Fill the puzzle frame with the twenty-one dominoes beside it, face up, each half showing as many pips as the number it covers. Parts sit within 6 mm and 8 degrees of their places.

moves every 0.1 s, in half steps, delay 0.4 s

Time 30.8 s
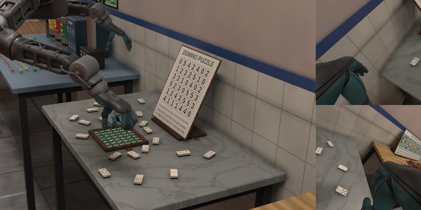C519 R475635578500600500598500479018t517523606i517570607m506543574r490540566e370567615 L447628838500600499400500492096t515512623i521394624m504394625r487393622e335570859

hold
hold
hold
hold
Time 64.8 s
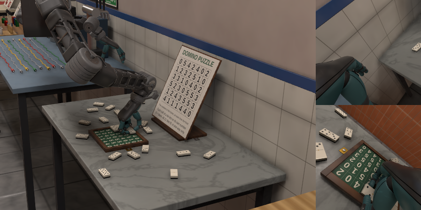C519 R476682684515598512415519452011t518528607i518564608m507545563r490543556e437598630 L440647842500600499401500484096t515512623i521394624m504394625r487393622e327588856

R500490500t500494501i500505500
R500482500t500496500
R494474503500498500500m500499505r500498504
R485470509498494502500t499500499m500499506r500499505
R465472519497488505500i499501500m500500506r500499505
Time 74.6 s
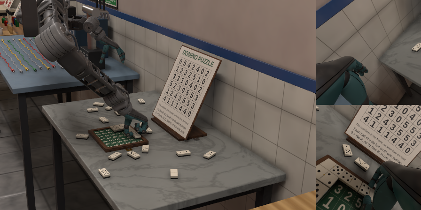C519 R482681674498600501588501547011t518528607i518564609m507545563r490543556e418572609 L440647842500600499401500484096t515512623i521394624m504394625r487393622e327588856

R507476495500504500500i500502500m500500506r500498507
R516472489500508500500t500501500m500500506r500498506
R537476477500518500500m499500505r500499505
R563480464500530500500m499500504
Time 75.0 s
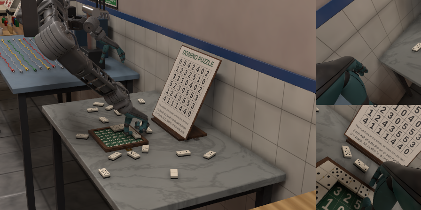C519 R482679674498600501588501547019t517523606i517570608m507544565r490542557e419571608 L440647842500600499401500484096t515512623i521394624m504394625r487393622e327588856

R587488452498540500500
R600496446498546502500m500500501
R606498443498550500500
R607498442498552500500
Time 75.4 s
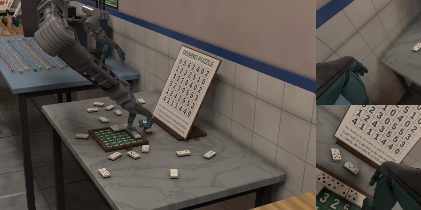C519 R488674670498600501592501538019t517523607i517571608m506544572r490540565e419568608 L440647842500600499401500484096t515512623i521394624m504394625r487393622e327588856

R607500440498552500500
R607502440498550500500
R607502440496550501500e553552547
R607502440496550501500
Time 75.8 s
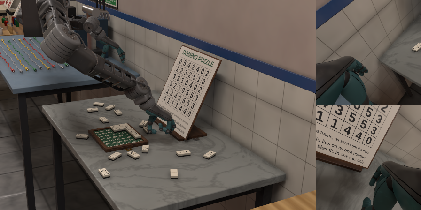C519 R510673658497600501600503503019t517523606i517571608m506544574r490540566e422574610 L440647842500600499401500484096t515512623i521394624m504394625r487393622e326588856

R600506446498548500500
R585514452498542500500
R563518466498530498500
R541522478498518498500
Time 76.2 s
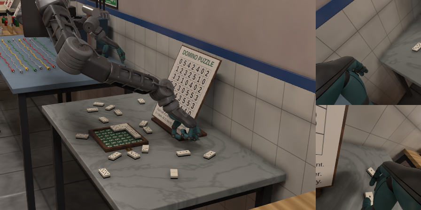C519 R533673645496600502594505466019t517523606i517571608m506544574r490540566e432586618 L440647842500600499401500484096t515512623i521394624m504394625r487393622e327588856

R518524487498510498500
R505520495
R500512498
hold
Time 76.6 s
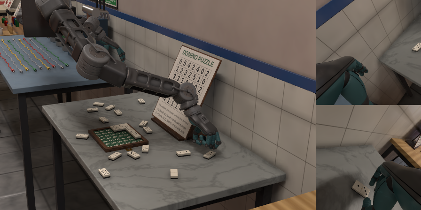C519 R549676636496600504581506442019t517523606i517571608m506544574r490540566e445594632 L440647842500600499401500484096t515512623i521394624m504394625r487393622e326588856

hold
hold
R507510505
R516518507498498500500
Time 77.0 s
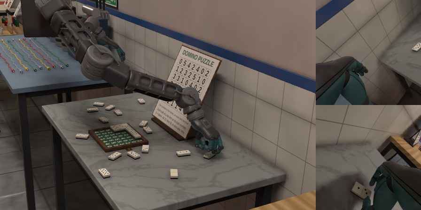C519 R551679635496600504579505439019t517523606i517571608m506544574r490540566e448596637 L440647842500600499401500484096t515512623i521394624m504394625r487393622e327588856

R513522506
R504520501
R498514498500500500500
hold
hold
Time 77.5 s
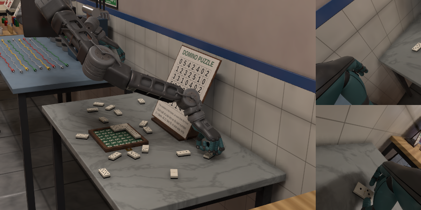C519 R552682635496600503580505440019t517523606i517571608m506544574r490540566e450597640 L440647842500600499401500484096t515512623i521394624m504394625r487393622e327588856

hold
Rt501506500i501494500
Rt500512500i501488500
Rt500511500i501489500
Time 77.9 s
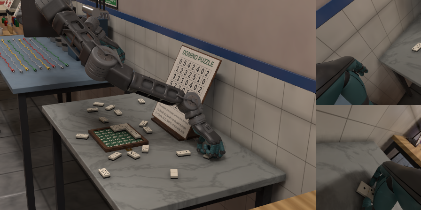C519 R552685636496600503580505440019t517523606i517571608m506544574r490540566e451598642 L440647842500600499401500484096t515512623i521394624m504394625r487393622e327588856

Rt500504500i500499499
Rt501498498i501497497
Rt501500497i501495496m500500497r500500497
Rt500502497i501493497
